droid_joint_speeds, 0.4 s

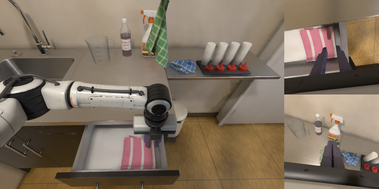R joints 116 21 -86 74 75 -73 -136, 681 -74 1289, 75 15 -64, 20 -98 1, 2. L joints 77 7 -94 96 77 -86 -89, 370 -38 866, 0 0 -100, 1 -100 0, 28. Torso joints 396. Base. Head 0 46. Camera 151 0 1367, 70 0 -72, 0 -100 0

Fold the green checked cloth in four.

[0.00, 0.00, 0.00, 0.00, 0.00, 0.00, 0.00, 0.97, 0.20, 0.05, 0.19, 0.17, 0.15, -0.17, 0.03, 0.78, 0.000, 0.000, 0.000, 0.000, 0.00, 0.00]
